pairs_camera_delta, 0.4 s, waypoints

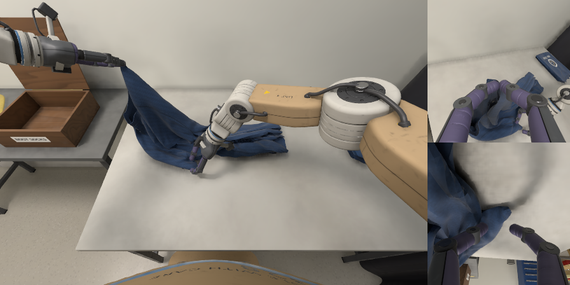R -72 72 616, -49 59 64, 14 78 -61, 32, tips 0 -24 146, 0 24 146. L -251 -206 462, 62 -18 76, 78 15 -60, 0, tips 0 8 148, 0 -7 148. Base. Head 0 52. Camera 567, 0 -62 -79

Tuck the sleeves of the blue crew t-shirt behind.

R: position x=-7 y=+15 z=+11 grip=-1 thumb thumb_x=+0 thumb_y=+0 thumb_z=+0 index index_x=+0 index_y=+0 index_z=+0 | L: position x=+0 y=+0 z=+0 thumb thumb_x=+0 thumb_y=-35 thumb_z=-24 index index_x=+0 index_y=+45 index_z=-36
